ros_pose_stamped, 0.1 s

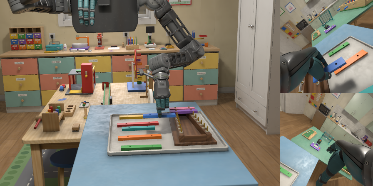R 625 -28 498, 0 0 -100, 100 0 0, 96, tips 15 -12 123, 21 106 124, 4 106 125, -13 107 122. L 485 223 107, 1 0 -100, -100 0 -1, 11, tips 15 -28 124, 15 -64 126, 7 -44 66, -10 -41 57. Camera 1924 67 555, -97 5 -24, 6 100 -2
right_pose: {position: {x: 0.6250, y: -0.0278, z: 0.4976}, orientation: {x: -0.707, y: -0.707, z: 0.000, w: 0.000}}
right_gripper: {position: 0.0960}
right_thumb: {thumb_x: 0.0149, thumb_y: -0.0120, thumb_z: 0.1231}
right_index: {index_x: 0.0211, index_y: 0.1056, index_z: 0.1242}
right_middle: {middle_x: 0.0039, middle_y: 0.1063, middle_z: 0.1253}
right_ring: {ring_x: -0.0126, ring_y: 0.1067, ring_z: 0.1216}
left_pose: {position: {x: 0.4846, y: 0.2229, z: 0.1073}, orientation: {x: -0.706, y: 0.708, z: -0.002, w: 0.004}}
left_gripper: {position: 0.0112}
left_thumb: {thumb_x: 0.0150, thumb_y: -0.0278, thumb_z: 0.1243}
left_index: {index_x: 0.0154, index_y: -0.0636, index_z: 0.1259}
left_middle: {middle_x: 0.0066, middle_y: -0.0443, middle_z: 0.0656}
left_ring: {ring_x: -0.0098, ring_y: -0.0412, ring_z: 0.0574}

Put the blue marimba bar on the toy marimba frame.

right_pose: {position: {x: 0.6250, y: -0.0277, z: 0.4976}, orientation: {x: -0.707, y: -0.707, z: 0.000, w: 0.000}}
left_pose: {position: {x: 0.4504, y: 0.2601, z: 0.1163}, orientation: {x: -0.709, y: 0.705, z: 0.002, w: 0.004}}
left_gripper: {position: 0.0000}
left_thumb: {thumb_x: 0.0159, thumb_y: -0.0409, thumb_z: 0.1215}
left_index: {index_x: 0.0172, index_y: -0.0512, index_z: 0.1224}
left_middle: {middle_x: 0.0066, middle_y: -0.0443, middle_z: 0.0636}
left_ring: {ring_x: -0.0097, ring_y: -0.0414, ring_z: 0.0570}
